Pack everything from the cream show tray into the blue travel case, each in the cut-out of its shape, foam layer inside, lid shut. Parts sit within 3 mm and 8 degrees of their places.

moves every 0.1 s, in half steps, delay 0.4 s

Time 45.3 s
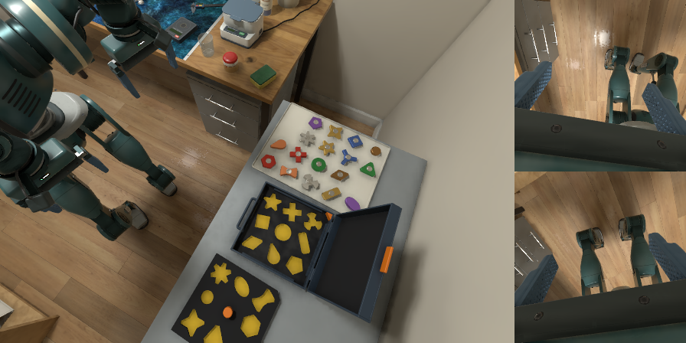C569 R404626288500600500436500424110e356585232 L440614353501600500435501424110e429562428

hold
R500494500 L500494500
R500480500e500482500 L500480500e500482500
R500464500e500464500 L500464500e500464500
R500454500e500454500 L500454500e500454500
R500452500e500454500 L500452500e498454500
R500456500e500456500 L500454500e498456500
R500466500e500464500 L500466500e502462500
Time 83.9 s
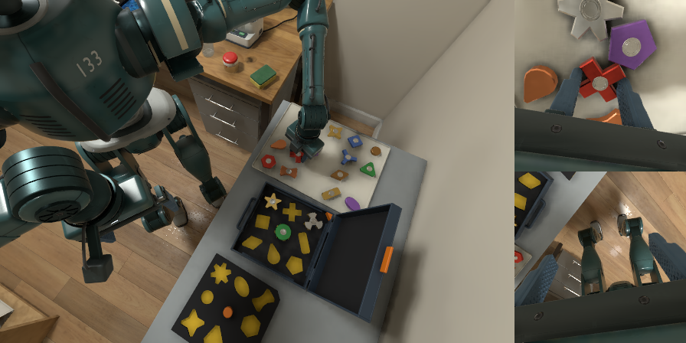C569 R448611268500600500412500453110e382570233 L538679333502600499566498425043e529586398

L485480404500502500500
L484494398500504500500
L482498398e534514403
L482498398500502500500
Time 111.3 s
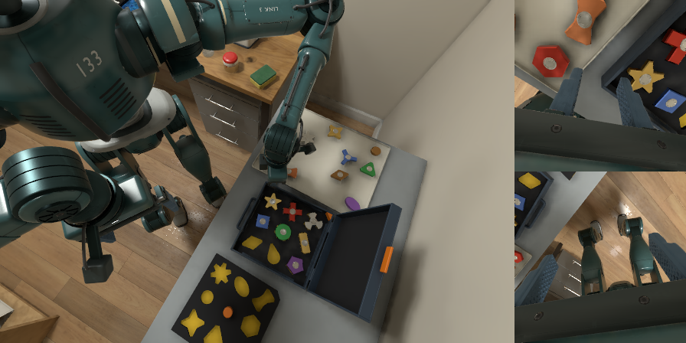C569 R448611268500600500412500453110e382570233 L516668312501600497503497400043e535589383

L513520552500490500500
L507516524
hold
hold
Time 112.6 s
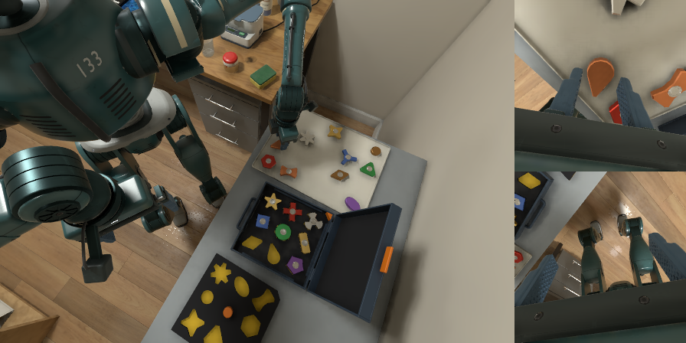C569 R448611268500600500412500453110e383570233 L523676343502600498522498402043e521582409

hold
L500498500500500500460
L500500500500500500460
L500500500500500500460
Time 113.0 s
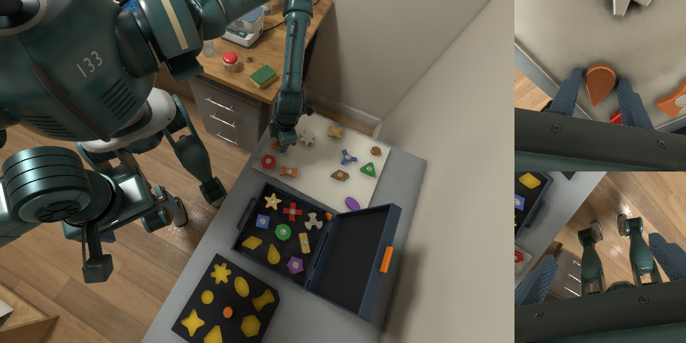C569 R448611268500600500412500453110e383570233 L523679343502600498522498402043e523583407

L500500500500500500465
hold
hold
L500486498500502500500
L501458496500508500500
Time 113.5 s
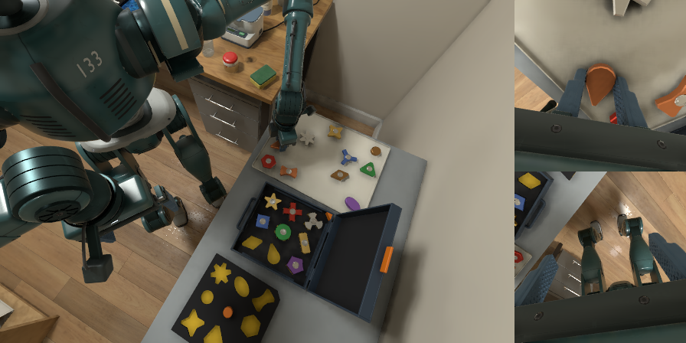C569 R448611268500600500412500453110e383570233 L523679343502600498522498402034e523583407

L498444483502518500500
L496448462502528500500
L494464443500534500500
L494482433500536500500
L493494429500536500500
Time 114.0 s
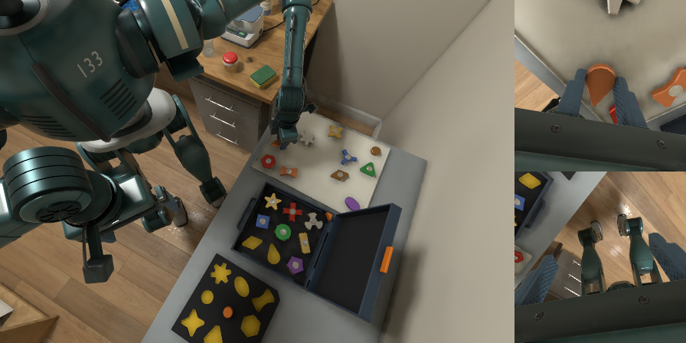C569 R448611268500600500412500453110e383570233 L524674342502600498518498402034e521582409

L494498427500536500500
L492498426498536500500
L492500426498536500500
L494500427500536500500
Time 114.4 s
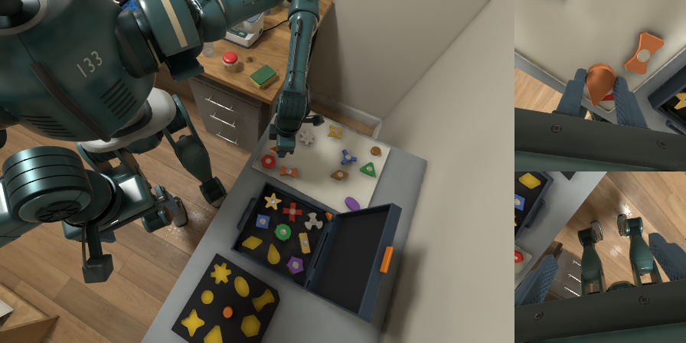C569 R448611268500600500412500453110e383570233 L522667329501600499492499400034e526584402

L494500427500536500500e523510425
L492498426500536500500e518508422
L492498426500536500500e513508423
L493500429500536500500e508508426
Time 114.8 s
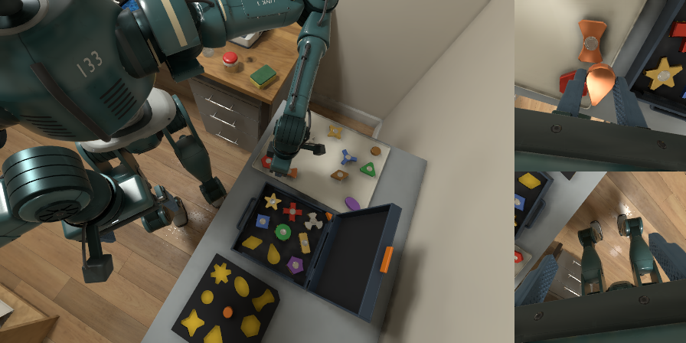C569 R448611268500600500412500453110e383570233 L520667313501600498465498406034e534589387

L494498427498536500500
L494498427498536500500
L494500427500536500500
L492500426500536500500
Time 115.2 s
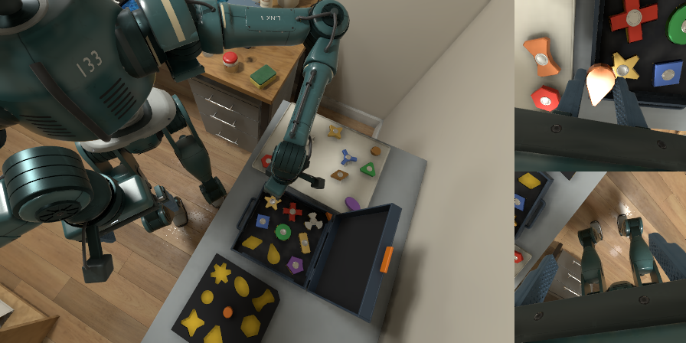C569 R448611268500600500412500453110e383570233 L519667297501600498441499419034e538591370

L492498426498536500500
L493498429498536500500
L493498429500536500500e483502431
L492500426500536500500e479500430
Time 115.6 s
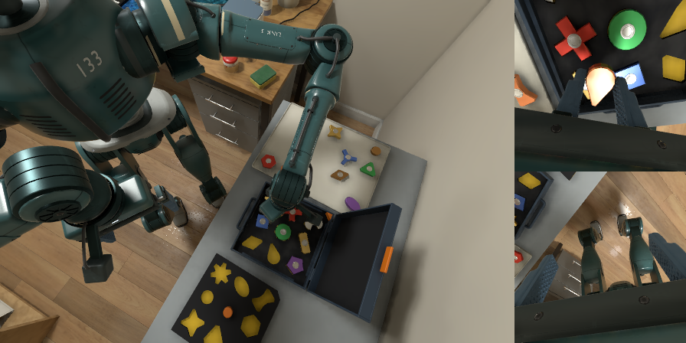C569 R448611268500600500412500453110e383570233 L517667281500600498421499439034e538593354

L492502426498536500500e476504433
L494510437498532500500e476504441
L496520454500526500500e479510456
L498522473500516500500
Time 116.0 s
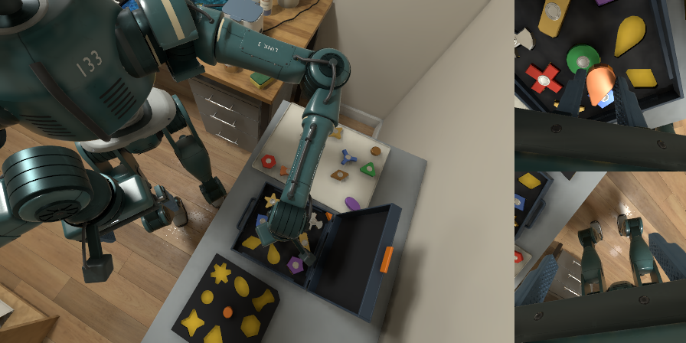C569 R448611268500600500412500453110e383570233 L515667265500600498407500463034e535594339

L498512489
L500500498498502500500
L500498500
hold
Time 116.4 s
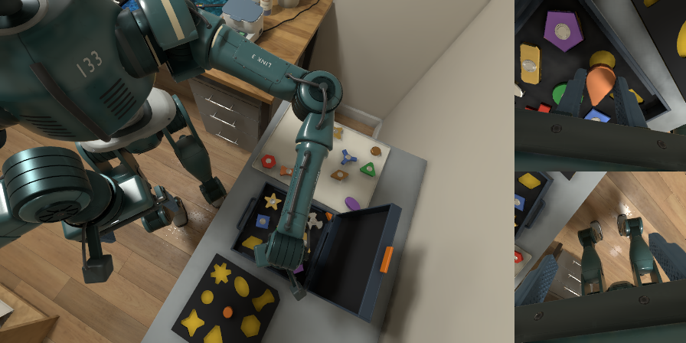C569 R448611268500600500412500453110e383570233 L514670253500600498401500484034e530596326

L500508500
L500522500
L500530500500498500500
L500526500
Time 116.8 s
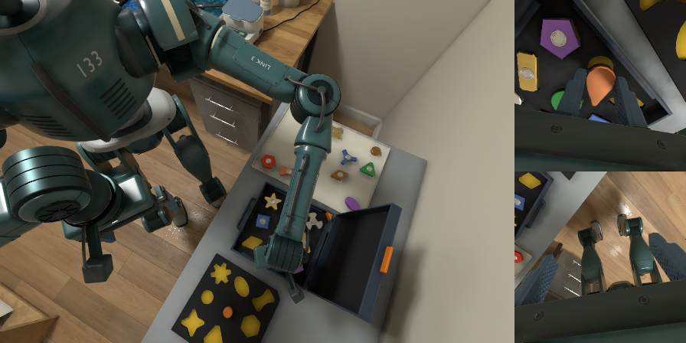C569 R448611268500600500412500453110e383570233 L514671252500600498401500486034e530597325

L500518500
L500512500
L500508500
L500508500
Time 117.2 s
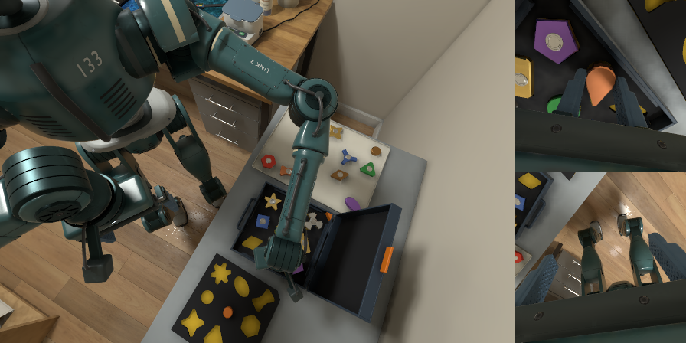C569 R448611268500600500412500453110e382570233 L514676252500600498401500485034e529599324

hold
hold
L500498498
L500490498
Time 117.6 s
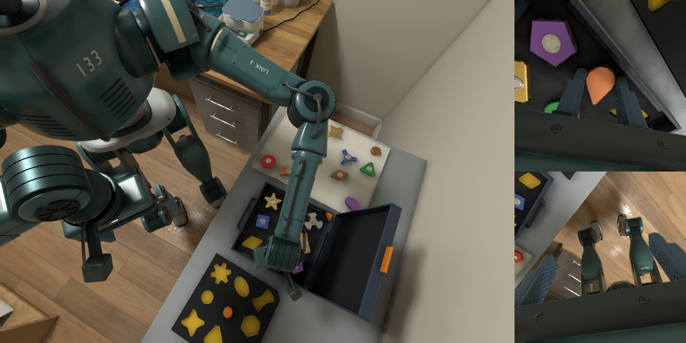C569 R448611268500600500412500453110e383570233 L514677252500600497401500485034e528600324

L500484498
L500482502
L500488502
hold
hold
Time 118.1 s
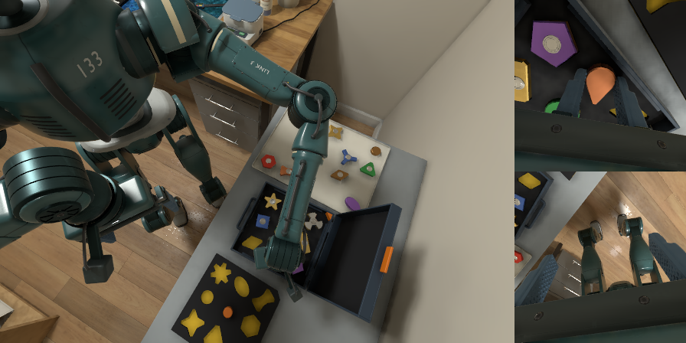C569 R448611268500600500412500453110e382570233 L514676251500600497401500485034e529600324

L500508500500502500500
L500516502500504500500
L500518502
L500514502
hold
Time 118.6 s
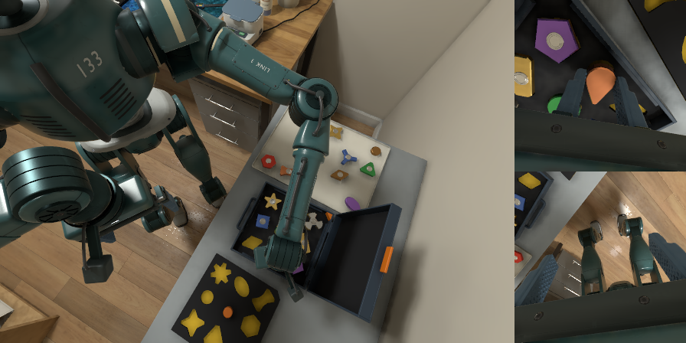C569 R448611268500600500412500453110e382570233 L514674252500600498401500485034e529599324

hold
L502502500
hold
L500502500500500500510
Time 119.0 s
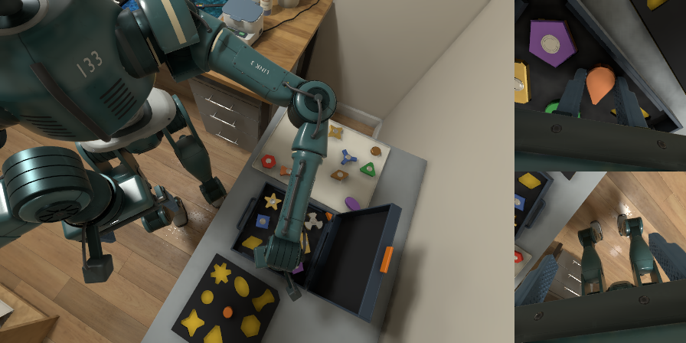C569 R448611268500600500412500453110e382570233 L514678252500600498401500487034e529600324

L500502500500500500506
hold
hold
L500494500
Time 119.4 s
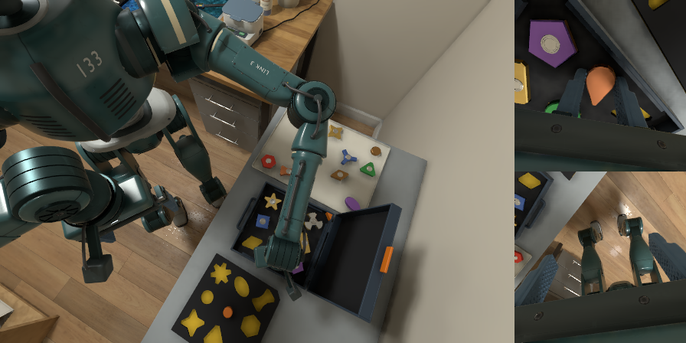C569 R448611268500600500412500453110e382570233 L514678252500600498401500487034e529601324

L503470503500496500500
L512446511500488500500e515468518
L533450536500480500500
L554470561500472500500
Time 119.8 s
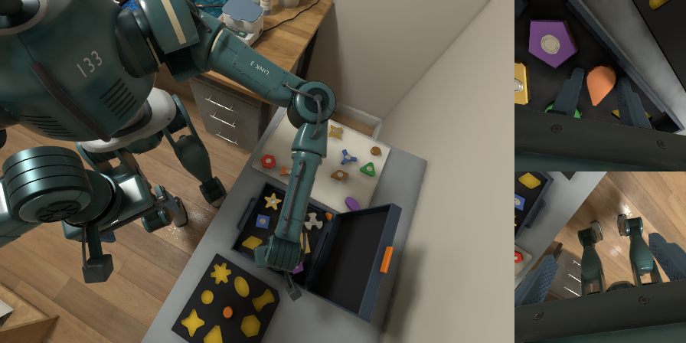C569 R448611268500600500412500453110e383570233 L514678252500600498401500487040e529601324

L565488574500466500500
L569496577500466500500
L569500577502466500500
L567500576502466500500
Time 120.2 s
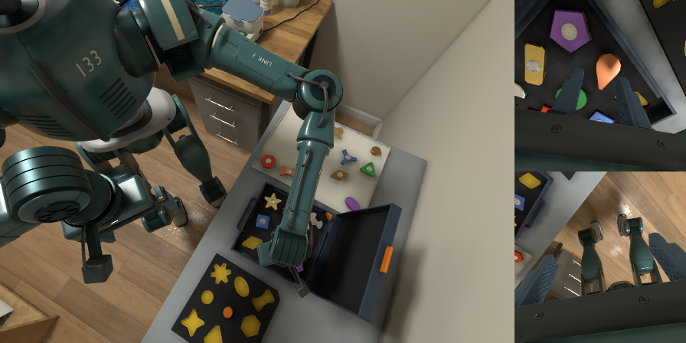C569 R448611268500600500412500453110e382570233 L518669256500600498402500478040e532596329

L567500576500466500500e510484574
L569502577500466500500
L567500575500466500500
L567500575500466500500
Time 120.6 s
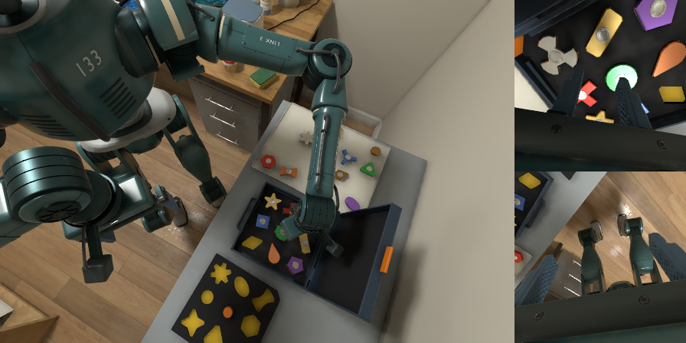C569 R448611268500600500412500453110e382570233 L533668273501600498411500454040e537594347

L569500577502466500500
L569502577502466500500
L567502575500466500500
L564504572500468500500
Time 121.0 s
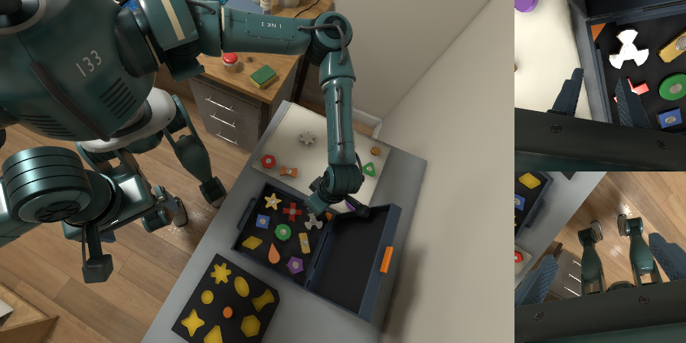C569 R448611268500600500412500453110e382570233 L548668289501600498426499433040e538592363

L547514554500476500500
L529522533500486498500
L515516516500494498500
hold
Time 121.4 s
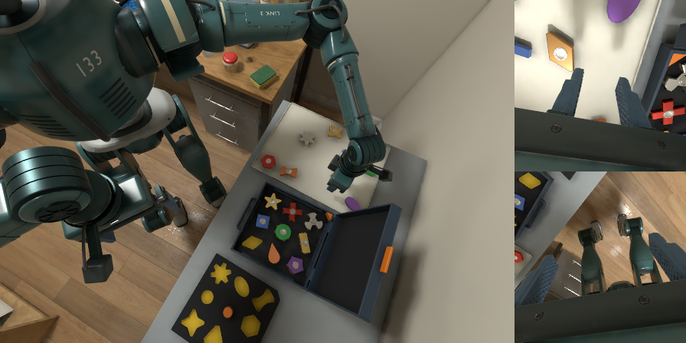C569 R448611268500600500412500453110e382570233 L563668307501600498446499416040e537590375

L500500500
hold
L500504500500500500503
L498520500
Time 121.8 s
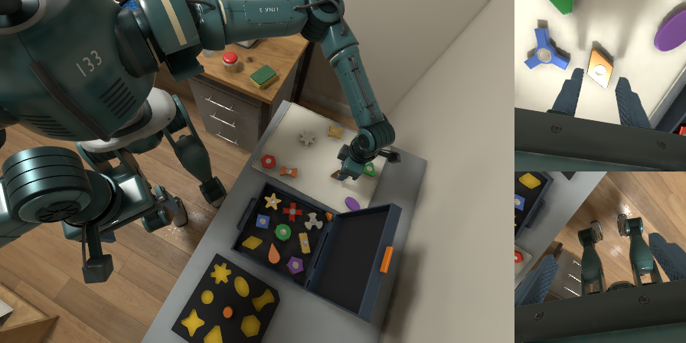C569 R448611268500600500412500453110e382570233 L571671315502600498457499410040e536590379

L498536500
L500536500
L500526500
L500514500
hold
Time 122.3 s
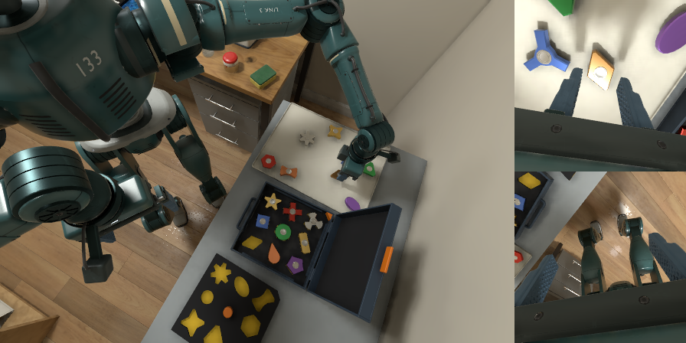C569 R448611268500600500412500453110e383570233 L570673315502600498457499410043e536591378

hold
hold
L500500500500500500460
L500500500500500500460
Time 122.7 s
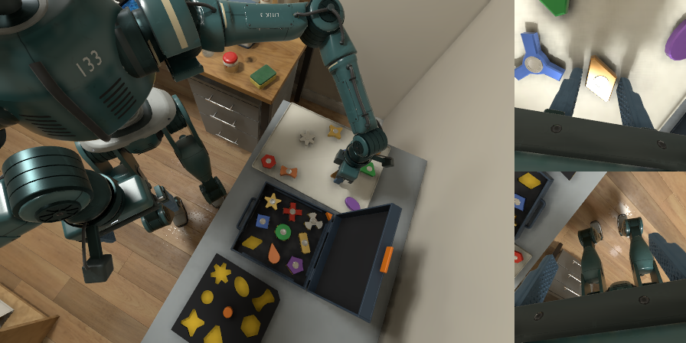C569 R448611268500600500412500453110e383570233 L570679315502600498457499410043e537593376

L500500500500500500460
hold
hold
hold
L498482500
